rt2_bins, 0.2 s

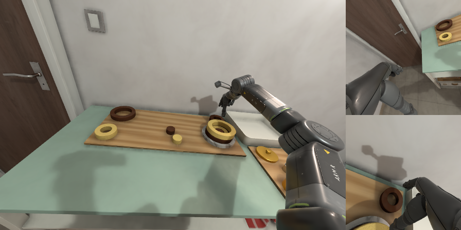R 555 -680 131, 2 -2 -100, 70 -71 3, 96, tips 15 -11 123, 24 105 125, 6 106 125, -10 40 66, -21 39 59. L 374 351 376, 0 0 -100, -100 0 0, 96, tips 15 12 123, 21 -106 124, 4 -106 125, -13 -107 122, -28 -104 102. Base. Head -32 21. Camera 185 -50 446, 70 -50 -52, -52 -85 11

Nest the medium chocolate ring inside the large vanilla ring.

0 142 114 111 132 133 127 0 128 128 128 128 128 128 128 128 128 128 128 128 128 128 128 129 128 128 128 128 128 0 128 128 128 128 128 128 128 128 128 128 128 128 128 128 128 128 128 128 128 128
